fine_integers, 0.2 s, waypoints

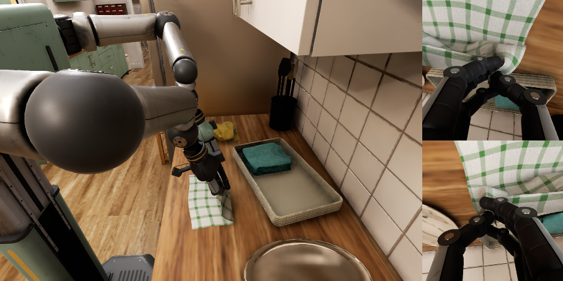R 544 -39 1031, 37 10 -92, -7 99 8, 0, tips 0 -7 144, 23 -7 143, 0 8 149, -23 -5 144. L 532 107 1035, 34 -10 -93, -10 98 -14, 0, tips 0 6 144, 23 2 144, 0 -12 148, -23 6 143. Base. Camera 524 -529 1524, 0 84 -55, 100 -3 -4
54387,-3932,103135,-761,27543,1284,0,0,-667,14393,2303,-694,14322,0,845,14933,-2303,-531,14374,53244,10655,103465,-1720,27887,-1770,0,0,573,14383,2303,174,14435,0,-1156,14808,-2303,573,14262,0,0,0

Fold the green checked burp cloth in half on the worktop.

53425,-3919,102672,-730,27067,1515,0,0,316,13886,2303,-633,14395,0,-735,14292,-2303,-602,14317,52185,10654,102998,-1692,27386,-2016,0,0,-688,13689,2303,404,14266,0,305,14233,-2303,578,14269,2,0,-2
